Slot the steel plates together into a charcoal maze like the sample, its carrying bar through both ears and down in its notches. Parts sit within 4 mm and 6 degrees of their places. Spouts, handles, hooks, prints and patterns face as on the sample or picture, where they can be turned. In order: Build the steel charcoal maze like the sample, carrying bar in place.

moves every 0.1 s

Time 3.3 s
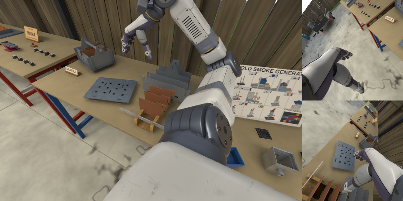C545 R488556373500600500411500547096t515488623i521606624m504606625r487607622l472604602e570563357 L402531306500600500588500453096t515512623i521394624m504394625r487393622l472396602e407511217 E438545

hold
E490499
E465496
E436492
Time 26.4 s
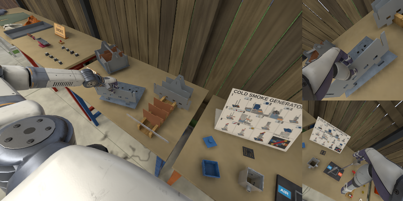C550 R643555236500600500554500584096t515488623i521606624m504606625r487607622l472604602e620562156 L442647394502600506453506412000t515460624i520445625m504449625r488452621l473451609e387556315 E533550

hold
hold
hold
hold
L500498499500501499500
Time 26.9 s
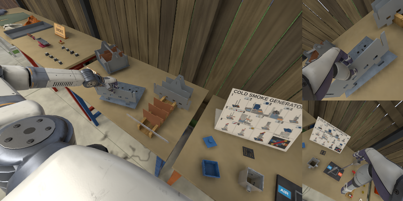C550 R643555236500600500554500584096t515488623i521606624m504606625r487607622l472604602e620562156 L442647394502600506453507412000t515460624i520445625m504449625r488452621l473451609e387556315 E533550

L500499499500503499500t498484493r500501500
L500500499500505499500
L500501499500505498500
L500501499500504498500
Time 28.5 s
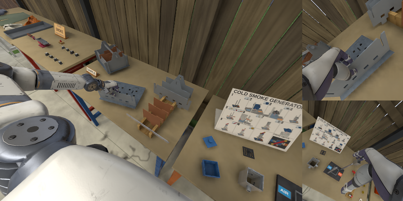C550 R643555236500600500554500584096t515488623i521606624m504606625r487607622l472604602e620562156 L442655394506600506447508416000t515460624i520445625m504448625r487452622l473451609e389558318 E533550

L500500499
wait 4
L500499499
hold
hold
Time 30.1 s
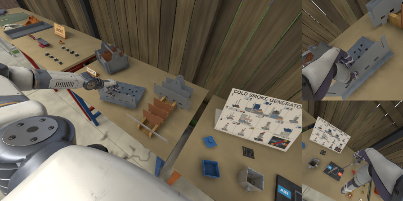C550 R643555236500600500554500584096t515488623i521606624m504606625r487607622l472604602e620562156 L442651394505600506447508416018t515469624i520436625m504437625r487439622l472436609e388557317 E533550

L501470500i501501500
L503467500
L511470500500501500500
L520476501
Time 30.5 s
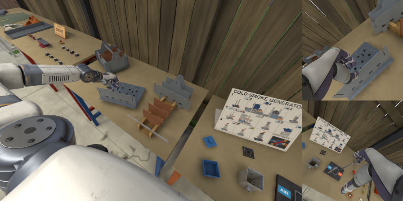C550 R643555236500600500554500584096t515488623i521606624m504606625r487607622l472604602e620562156 L445639394505600506446508416019t515470624i521436625m504437625r487436621l473435609e386554313 E533550

L533485501500502500500
L544491501
L552495501500502501500
L554497501500502501500e520508527
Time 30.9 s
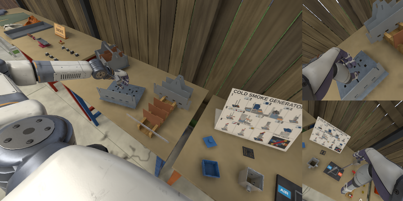C550 R643555236500600500554500584096t515488623i521606624m504606625r487607622l472604602e620562156 L463635395505600506444508417019t515470624i521436625m504437625r487436621l473435609e390557319 E533550

L555498500500503500500e524506530
L555499500499503500500e528504531
L555498501500502501500e531506530
L556498501500502501500
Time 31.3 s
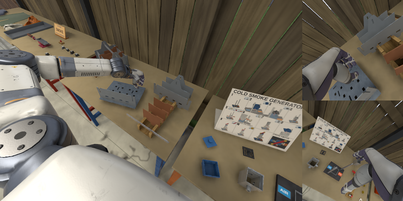C550 R643555236500600500554500584096t515488623i521606624m504606625r487607622l472604602e620562156 L486634395504600505441507419019t515470624i521436625m504437625r487436621l473435609e401559332 E533550

L556498501500502500500
L555499501500502500500
L554498500500502500500
L555498500500503501500e543504523
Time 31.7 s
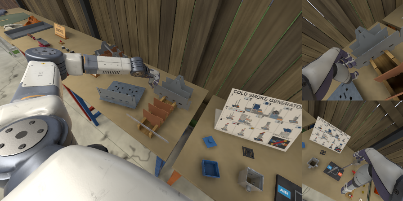C550 R643555236500600500554500584096t515488623i521606624m504606625r487607622l472604602e620562156 L509634395504600505439506421019t515470624i521436625m504437625r487436621l473435609e416563342 E533550

L555498501e545502521
L553499501500502500500
L546505500500502500500
L537512500500502500500
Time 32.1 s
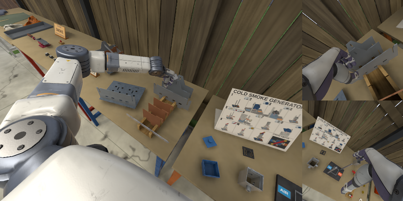C550 R643555236500600500554500584096t515488623i521606624m504606625r487607622l472604602e620562156 L530635395503600504436505423019t515470624i521436625m504437625r487436621l473435609e434565350 E533550

L524522501
L514530501
L506535500
L502534500e510514499
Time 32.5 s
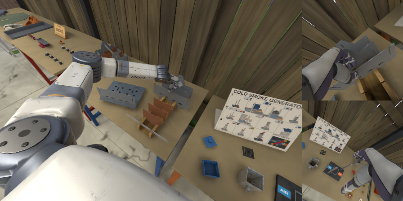C550 R643555236500600500554500584096t515488623i521606624m504606625r487607622l472604602e620562156 L536647396503600504436505423019t515470624i521436625m504436625r487436621l473435609e443571351 E533550

L500528500
L500519500
L499512499
L500507500
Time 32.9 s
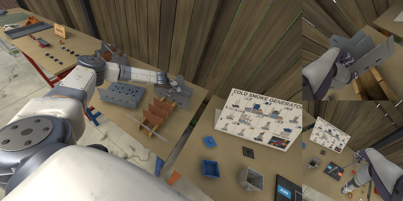C550 R643555236500600500554500584096t515488623i521606624m504606625r487607622l472604602e620562156 L536655396504600504436506424019t515470624i521436625m504437625r487436621l473435609e446575350 E533550

hold
L500501500
hold
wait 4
L499500501
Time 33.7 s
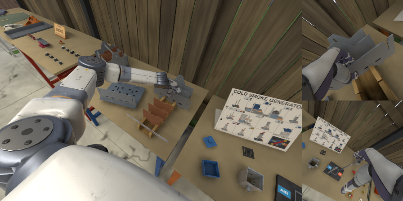C550 R643555236500600500554500584096t515488623i521606624m504606625r487607622l472604602e620562156 L536655396504600504436506423019t515470624i521436625m504437625r487436621l473435609e446575350 E533550

hold
hold
hold
L501501500t500495500i500504500m500505500r500505500l500505500
hold
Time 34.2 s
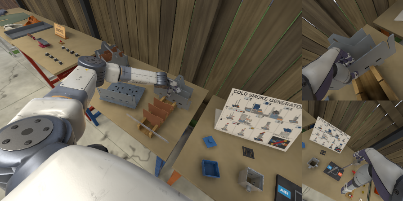C550 R643555236500600500554500584096t515488623i521606624m504606625r487607622l472604602e620562156 L536655396503600504436506423014t515468624i521438625m504439625r487439622l473437609e446575350 E533550

L501501499i500505500m500505500r500505500l500505500
Lt500496500i500505500m500505500r500505500l500505500
Lt500496500i500505500m500505500r500505500l500505500
Lt500496500i500505500m500505500r500505500l500506500
